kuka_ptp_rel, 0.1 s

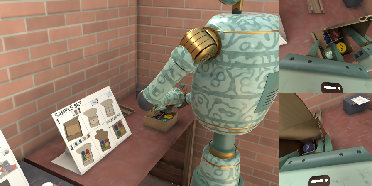R joints 44 32 -104 90 -19 -68 -44, 465 -125 114, 89 19 -42, 19 -98 -3, 3. L joints 37 17 -88 92 11 -75 -80, 419 -12 117, 69 -21 -69, -28 -96 1, 41. Torso joints 487. Base. Camera -508 1050 784, 67 -65 -37, -69 -72 1

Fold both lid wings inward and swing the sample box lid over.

R: PTP_REL {A1 -1.26, A2 -0.45, A3 -0.31, A4 -2.23, A5 -4.58, A6 -0.68, A7 3.26}
R: GRIP(4.3)
L: PTP_REL {A1 -1.11, A2 1.35, A3 -0.33, A4 2.01, A5 -0.94, A6 -0.82, A7 0.60}
L: GRIP(40.3)
